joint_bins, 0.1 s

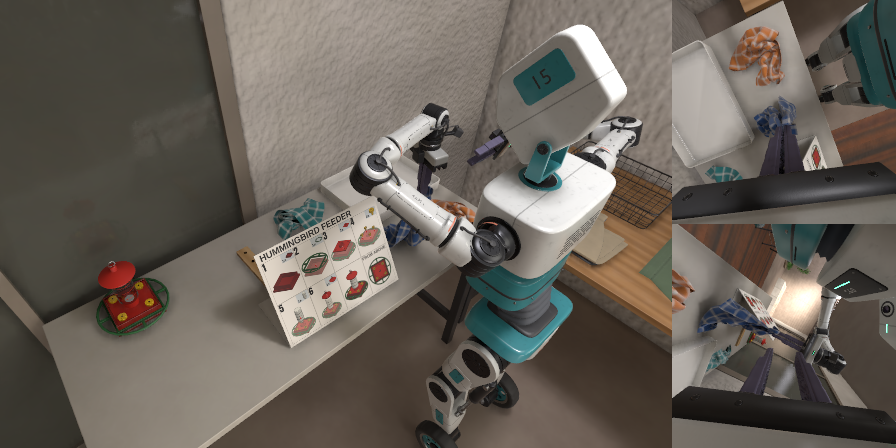R joints 93 90 -108 114 -1 62 -34, 356 -187 298, 5 100 -3, -33 5 94, 40. L joints 114 22 -92 104 -67 90 -24, 382 38 263, 1 -2 -100, -96 27 -1, 3. Torso joints 400. Base. Camera -254 923 1120, 56 -46 -69, -64 -77 0

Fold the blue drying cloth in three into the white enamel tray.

126 130 128 130 127 124 112 80 130 131 131 129 129 126 132 0 128 128 128 128
